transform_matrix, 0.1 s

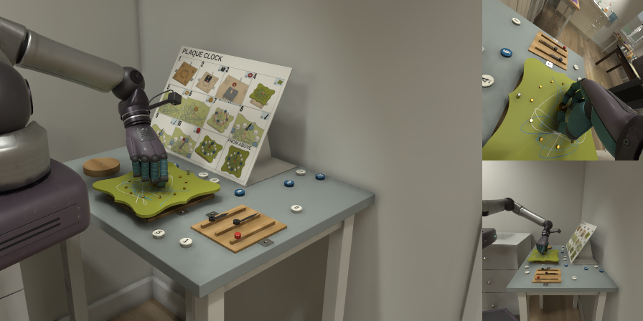R 463 113 33, 0 0 -100, -42 -91 0, 8, tips 17 29 106, 18 61 108, 6 44 71, -10 40 63, -21 39 57. Base. Camera -263 -646 507, 75 55 -37, 59 -81 2
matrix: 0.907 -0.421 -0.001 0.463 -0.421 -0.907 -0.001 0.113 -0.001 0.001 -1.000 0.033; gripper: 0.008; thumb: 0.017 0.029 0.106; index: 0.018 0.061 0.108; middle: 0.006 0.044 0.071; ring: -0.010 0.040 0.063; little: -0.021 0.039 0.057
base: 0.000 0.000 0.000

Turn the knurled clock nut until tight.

matrix: 0.587 -0.810 -0.002 0.463 -0.810 -0.587 -0.002 0.113 0.000 0.003 -1.000 0.033; gripper: 0.000; thumb: 0.018 0.036 0.103; index: 0.020 0.050 0.103; middle: 0.007 0.044 0.068; ring: -0.010 0.040 0.060; little: -0.020 0.040 0.055
